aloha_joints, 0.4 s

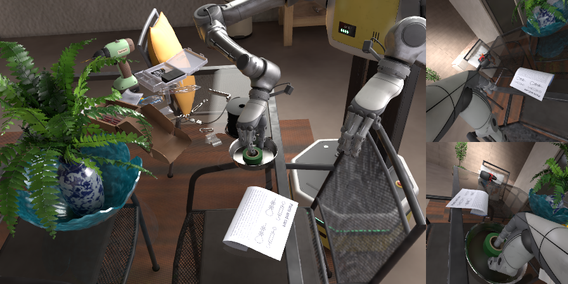R joints 64 45 -69 108 -144 64 -98, 598 -23 758, 8 22 -97, 99 10 10, 14, tips 15 29 134, 16 72 135, 7 47 78, -11 44 69. L joints 47 62 -25 128 57 -98 57, 601 302 971, 0 0 -100, -100 0 0, 104, tips 9 10 133, 25 -112 135, 6 -113 135, -11 -113 131. Torso joints 592. Camera 1313 649 1554, -50 -61 -61, -73 67 -8
[0.812, 1.090, -0.437, 2.236, 0.987, -1.706, 0.999, 1.00, 0.009, 0.010, 0.133, 0.025, -0.112, 0.135, 0.006, -0.113, 0.135, -0.011, -0.113, 0.131, 1.123, 0.783, -1.207, 1.893, -2.509, 1.122, -1.704, 0.13, 0.015, 0.029, 0.134, 0.016, 0.072, 0.135, 0.007, 0.047, 0.078, -0.011, 0.044, 0.069, 0.592]

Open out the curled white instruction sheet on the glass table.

[0.812, 1.090, -0.437, 2.235, 0.987, -1.706, 0.999, 1.00, 0.009, 0.010, 0.133, 0.025, -0.112, 0.135, 0.006, -0.113, 0.135, -0.011, -0.113, 0.131, 1.195, 0.796, -1.197, 1.878, -2.402, 1.145, -1.772, 0.13, 0.015, 0.029, 0.134, 0.016, 0.071, 0.135, 0.007, 0.047, 0.080, -0.011, 0.044, 0.071, 0.593]
